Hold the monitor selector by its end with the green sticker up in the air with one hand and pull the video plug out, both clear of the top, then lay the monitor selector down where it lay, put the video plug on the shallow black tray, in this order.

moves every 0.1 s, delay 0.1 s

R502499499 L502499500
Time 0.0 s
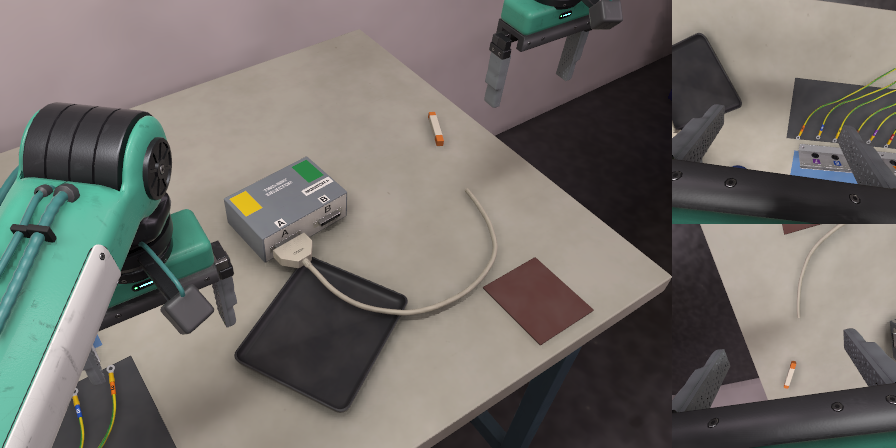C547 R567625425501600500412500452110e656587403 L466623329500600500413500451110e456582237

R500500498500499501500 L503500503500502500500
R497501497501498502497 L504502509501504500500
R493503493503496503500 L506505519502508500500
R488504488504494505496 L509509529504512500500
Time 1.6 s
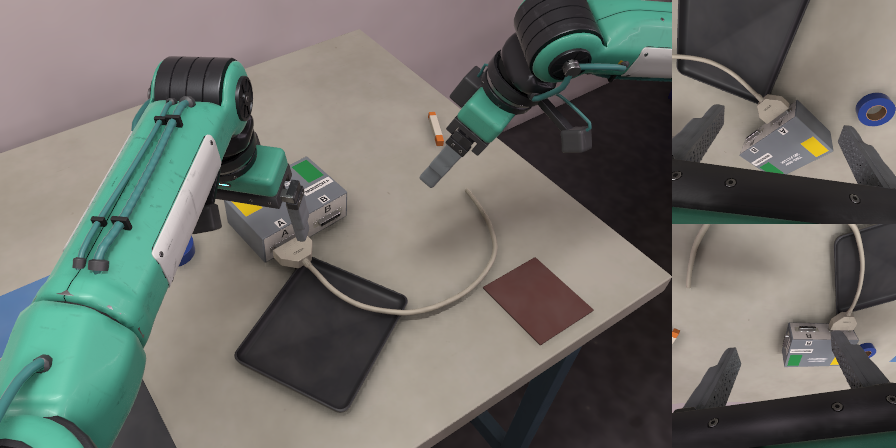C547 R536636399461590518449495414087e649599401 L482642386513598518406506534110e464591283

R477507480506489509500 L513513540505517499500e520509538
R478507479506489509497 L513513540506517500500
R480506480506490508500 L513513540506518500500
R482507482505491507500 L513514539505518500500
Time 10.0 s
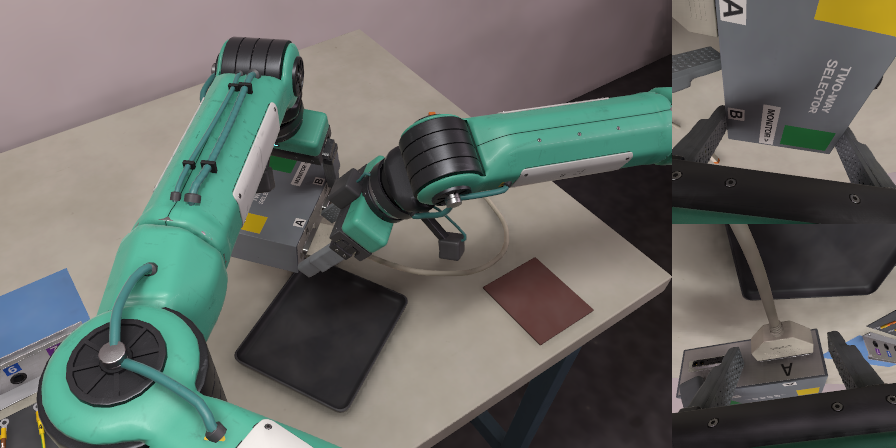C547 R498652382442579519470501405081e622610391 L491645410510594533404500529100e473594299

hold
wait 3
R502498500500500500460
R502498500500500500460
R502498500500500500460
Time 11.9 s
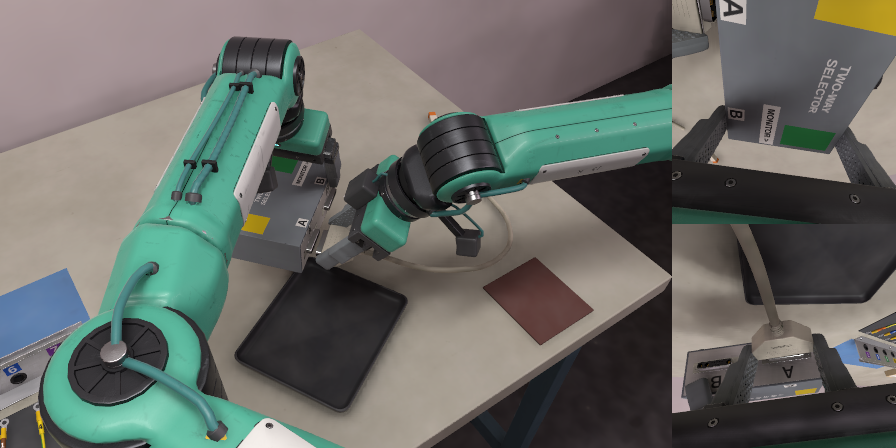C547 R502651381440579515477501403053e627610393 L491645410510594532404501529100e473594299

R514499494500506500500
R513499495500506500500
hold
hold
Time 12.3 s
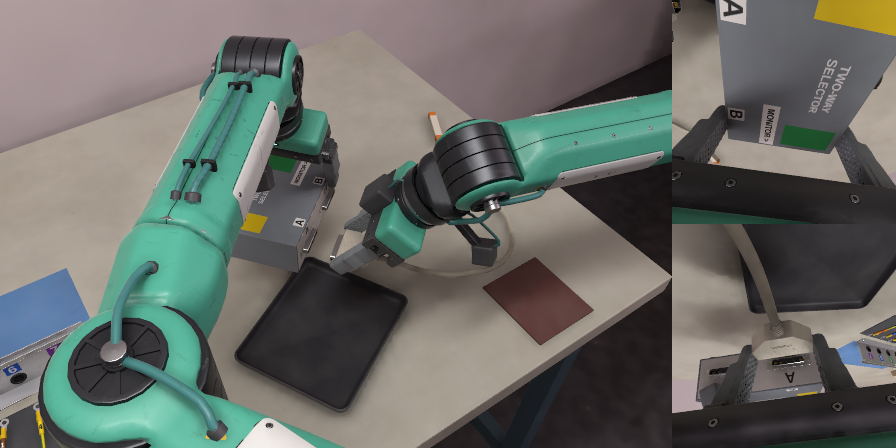C547 R507651380442579519470501405053e629610394 L491645410510594532404500529100e473594299

hold
hold
L503499501499503501500
R502498499 L504500504499506501500
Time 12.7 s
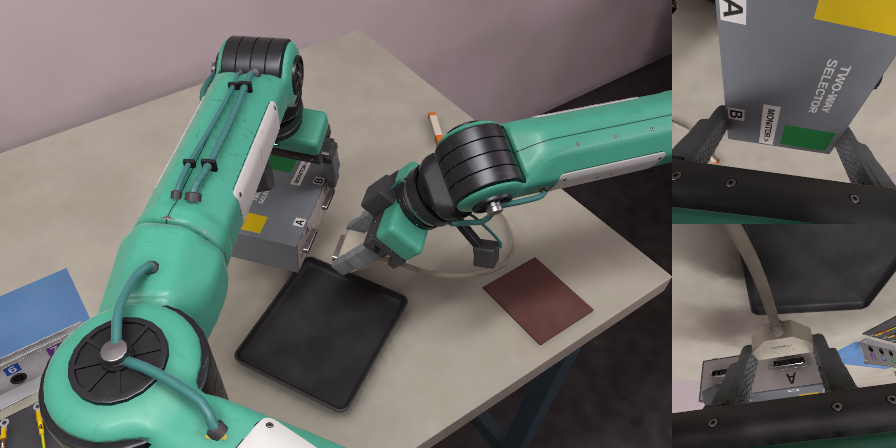C547 R507651380442579519470501405053e629610394 L491645410510594532405500530100e474594300

L506503509500510500500
L508506513500515500500
L508509515499517501500
L509509516499518501500
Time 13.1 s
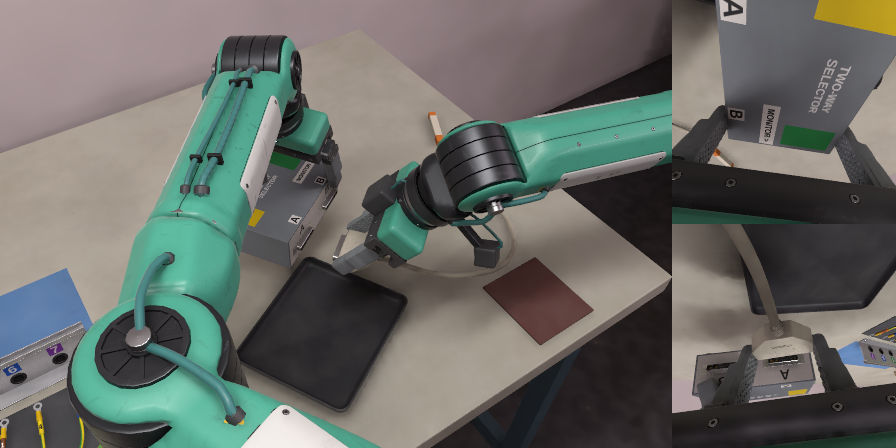C547 R507651380442579519470501405053e629610394 L493648415516594530412500547100e479597306

L509509516500519500500
L509509515500518500500
L508511515500518501500
L508515514500517501500
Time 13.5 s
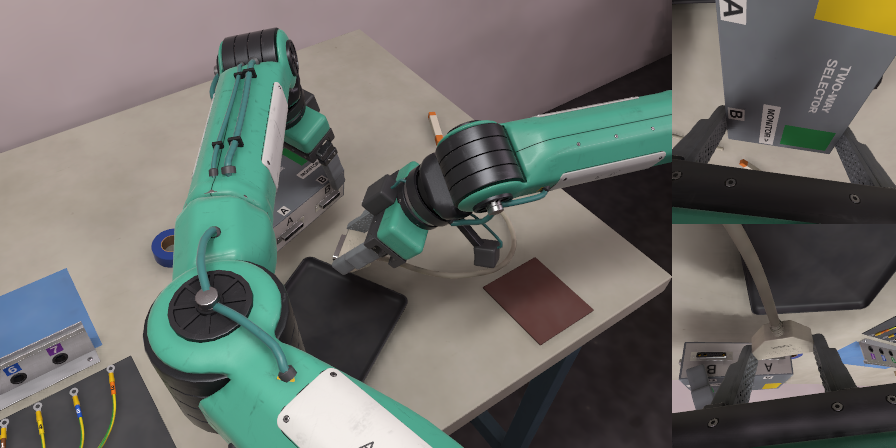C547 R507651380442579519470501405053e629610394 L496653423524594524428501569100e490600317

L506522508499511501500
L503525502
L501519498500501501500
L500510497
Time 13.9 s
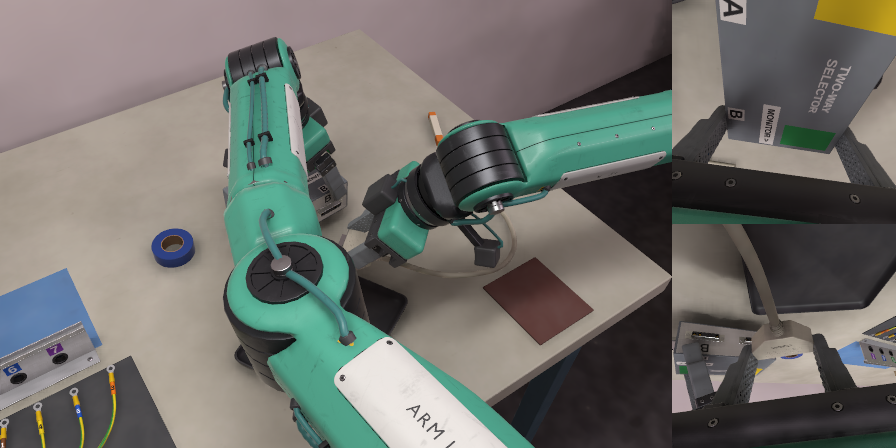C547 R507651380442579519470501405053e629610394 L498664427527594520438501579100e498605323

L501503497
hold
hold
hold
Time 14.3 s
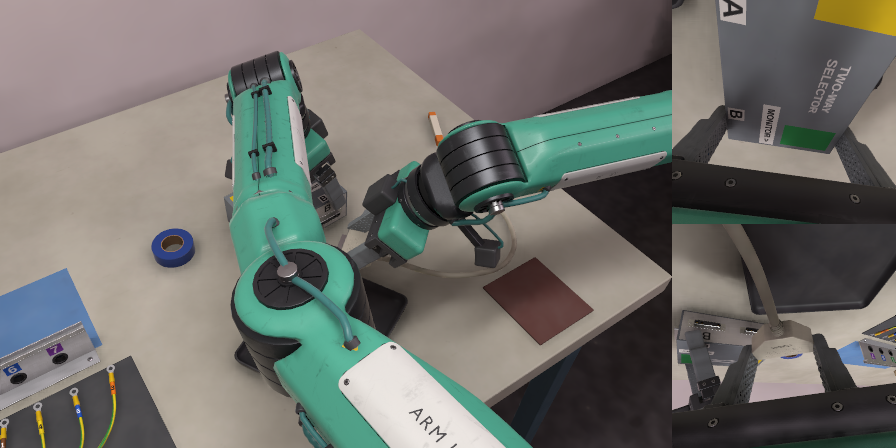C547 R507651380442579519470501405053e629610394 L498665426527594520439500579100e498605323

R500500498 L501500498500499500510
R498501497
R496504495500500499500
R494506494499500498500 L501498498e505497503
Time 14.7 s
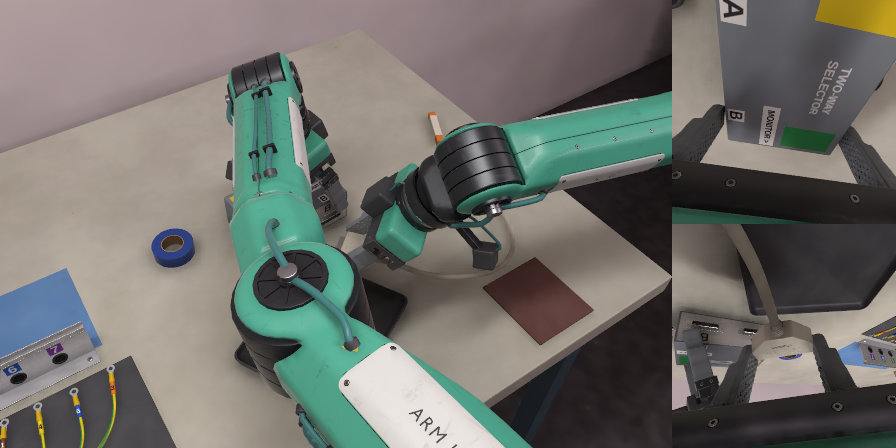C547 R506652379442579519470501405053e628610393 L498666426526594520438500579110e498606323

R492508491499500497500 L500493497e502494502
R489510489499500496500 L498486496
R487513487499499496500 L494475493
R486514486499499496500 L490465489
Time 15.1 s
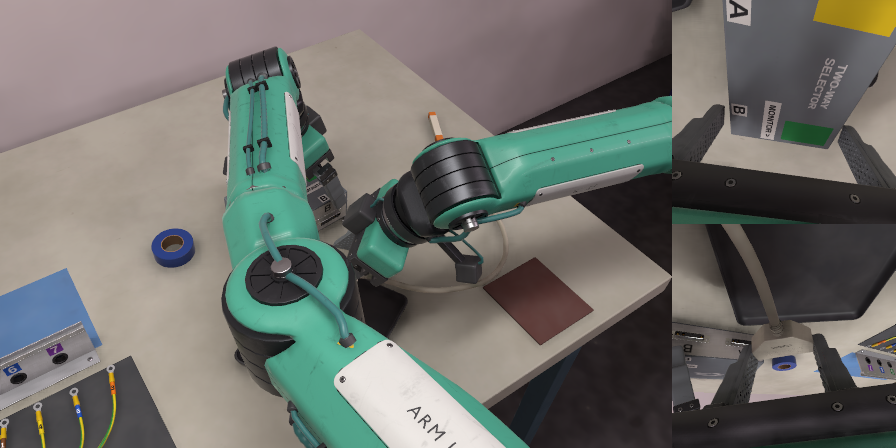C547 R501657375446583517471501404053e621611390 L496661425526594520438500579110e495602321

R487514486499500496500 L486462481
R489512488499500497500 L483465473
R491509491499500497500 L481470468
R493507493499500498500 L480473465e471487468
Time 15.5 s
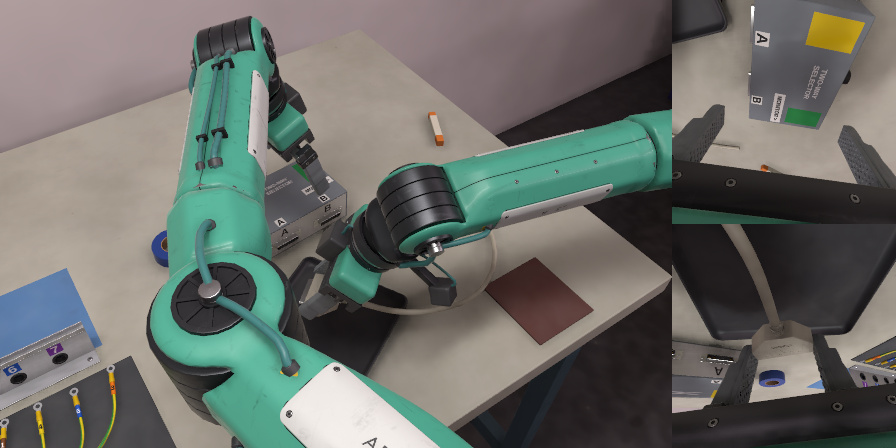C547 R496663370451586515471501404053e613613385 L489646415526594521438500579110e482597310

R496504494499500499500 L481476466e475488469
R499502497 L484478469
R501500498 L489484478500501500500
R502500499500500499500 L494490486
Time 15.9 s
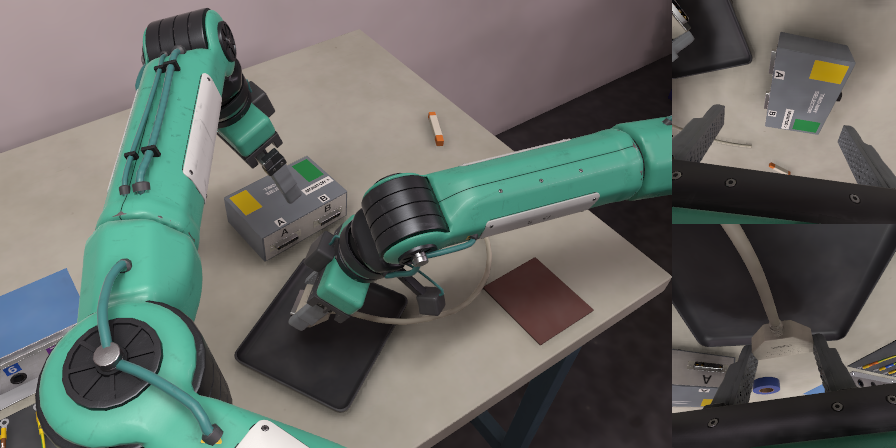C547 R494665368452586515471500404053e611613383 L481638402526594521438500579110e472592297

R501499500 L498495493
R501498500500500500500
hold
hold
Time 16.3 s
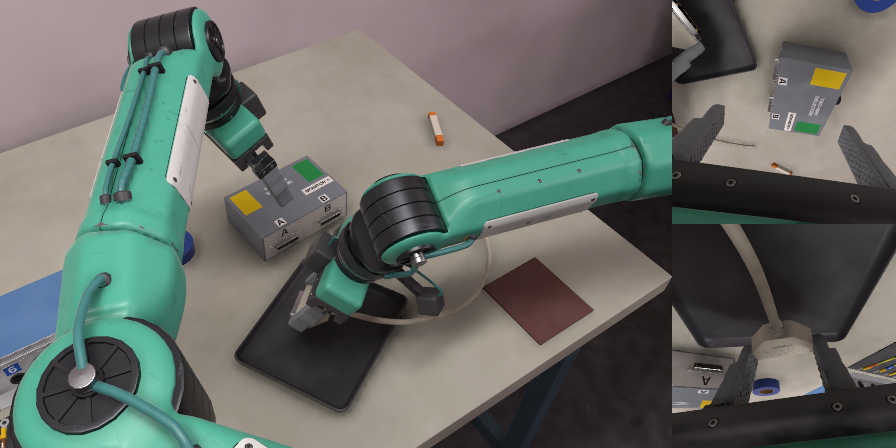C547 R494665368452587514471500404053e611613383 L480637401526594521439500579110e471592296

R502504500
R502511500
R502517500e501513496
R501519499e501514495
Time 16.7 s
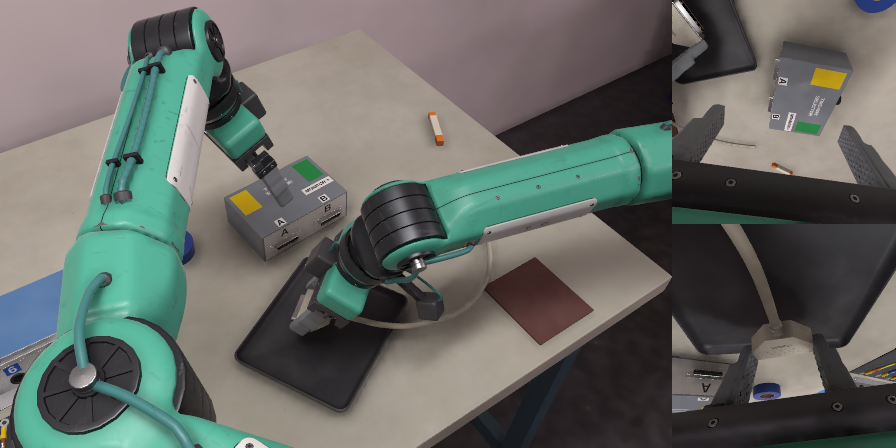C547 R494670369452587515471500404053e611616383 L480637401527594521439500579110e471592296

R501516499e500510496
R502509500e500507497
R502503500e500504498
hold
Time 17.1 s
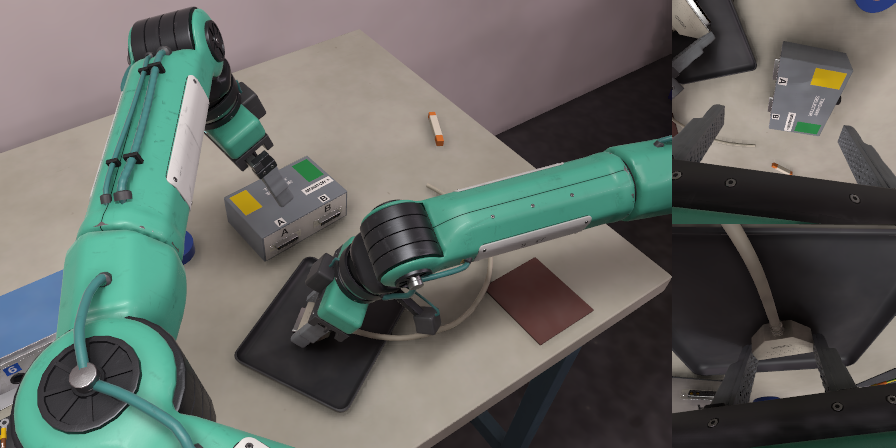C547 R495675369452587514471500404053e612619382 L480637401527594521439500579110e471592296

R501499499
hold
R501499499500499500511
hold
R502499500
hold
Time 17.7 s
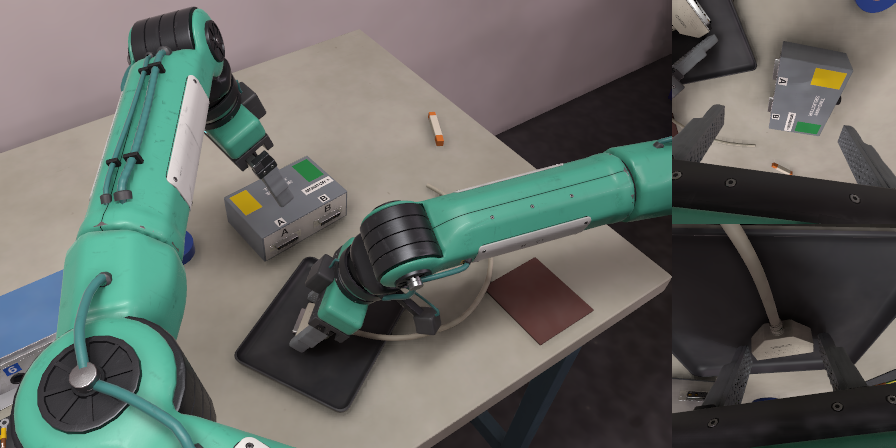C547 R494675368452587514472500404064e611619382 L480637401527594521439500579110e471592296

R501497500
R501492499
R501484499500500500510
R502470500
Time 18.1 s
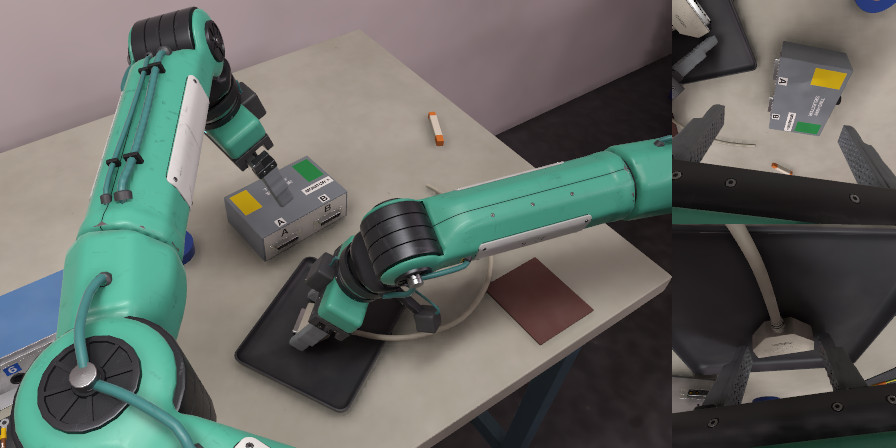C547 R494673368452587514472500404064e611617382 L480637401527594521439500579110e471592296

R502457500500500500535
R501452499
R501453499500500500515
R501464499
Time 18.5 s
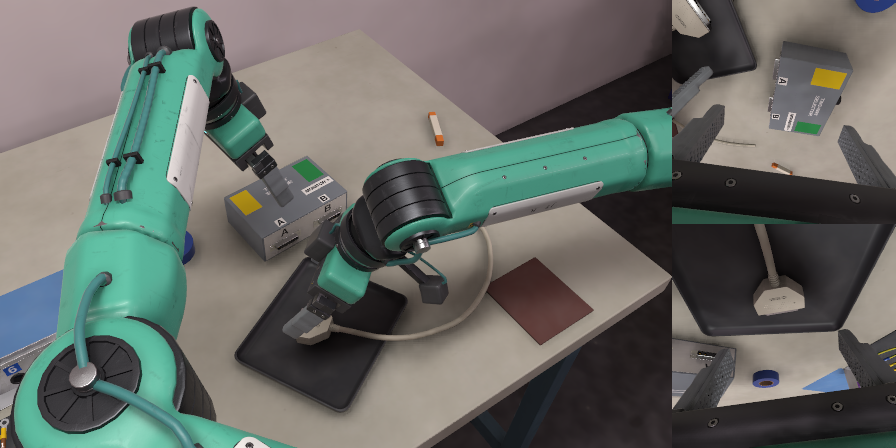C547 R494656369452587514472500404110e611607385 L480637401527594521439500579110e471592296

R501477499e498493500
R502490499
R502496500
hold
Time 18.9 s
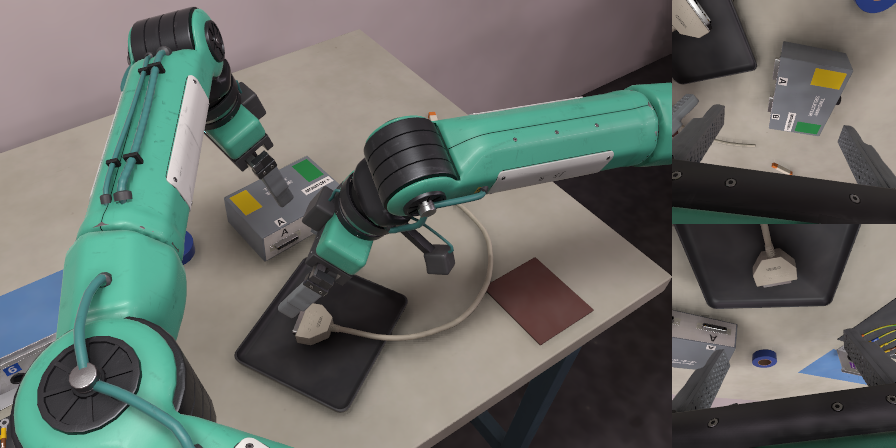C547 R495647368452587514472500404110e611605385 L480637401527594521439500579110e471592296

hold
hold
R501499499
hold
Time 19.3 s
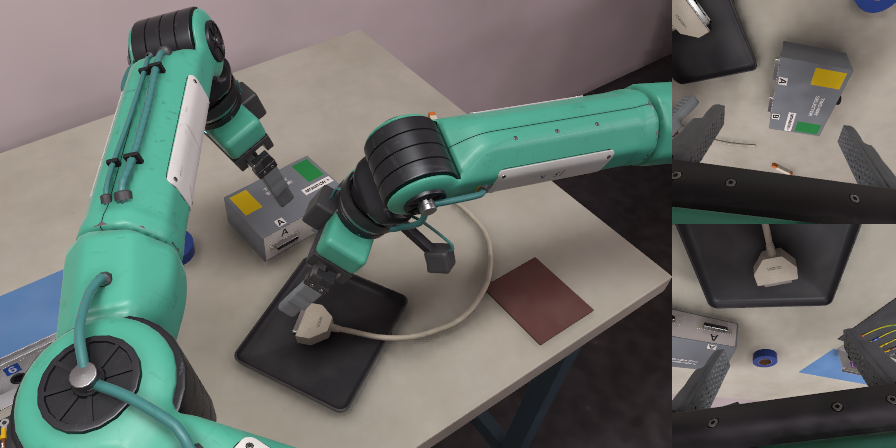C547 R495647369452587514472500404110e611605385 L480637401527594521439500579110e471592296

hold
hold
hold
hold
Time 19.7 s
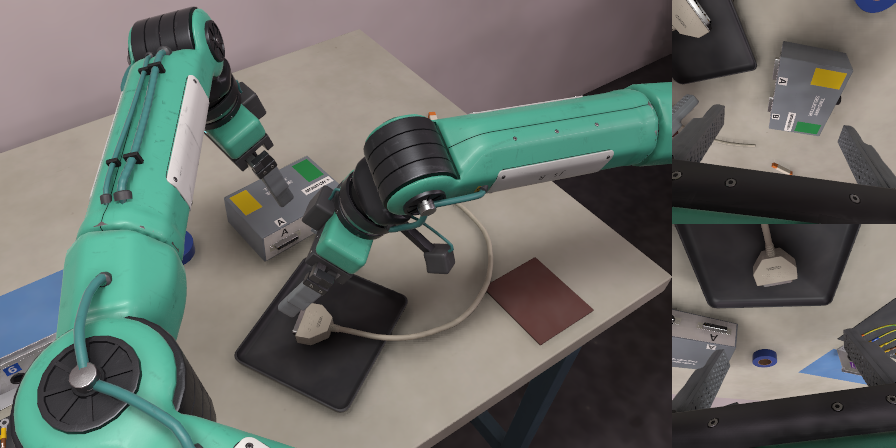C547 R494647369452587514472500404110e611605385 L480637401527594521439500579110e471592296

done
